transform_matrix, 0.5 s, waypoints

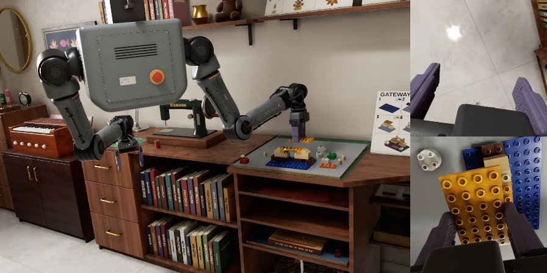R 121 -720 880, 0 0 -100, -58 82 0, 63. L 463 -11 799, 0 0 -100, 0 -100 0, 94. Base. Camera -1371 257 1367, 91 -33 -25, -36 -93 -9
right matrix: -0.815 -0.579 0.002 0.121 -0.579 0.815 -0.004 -0.720 0.001 -0.005 -1.000 0.880; gripper: 0.063
left matrix: 1.000 0.000 0.000 0.463 0.000 -1.000 0.001 -0.011 0.000 -0.001 -1.000 0.799; gripper: 0.094
base: 0.000 0.000 0.000

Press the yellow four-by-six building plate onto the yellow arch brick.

right matrix: -0.811 -0.586 0.002 0.126 -0.586 0.810 -0.004 -0.673 0.001 -0.005 -1.000 0.861; gripper: 0.053
left matrix: 1.000 0.000 0.000 0.463 0.000 -1.000 0.000 -0.011 0.000 0.000 -1.000 0.799
